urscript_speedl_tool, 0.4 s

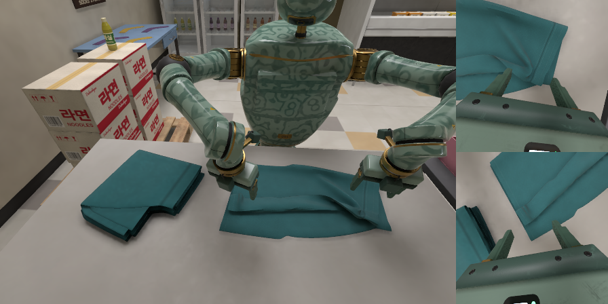R 19 454 386, 15 96 25, 87 -1 -49, 80. L 381 469 391, 9 96 26, 95 0 -31, 80. Base. Camera 1387, -1 65 76, 100 2 0

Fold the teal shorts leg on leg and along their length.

speedl(in_tool([0.023, 0.009, -0.036, 0.03, -0.26, -0.10]), a=5) # right
rq_move(70) # right
speedl(in_tool([0.001, -0.015, -0.041, 0.02, -0.23, -0.03]), a=5) # left
rq_move(71) # left
set_base([0.000, 0.000, 0.000])
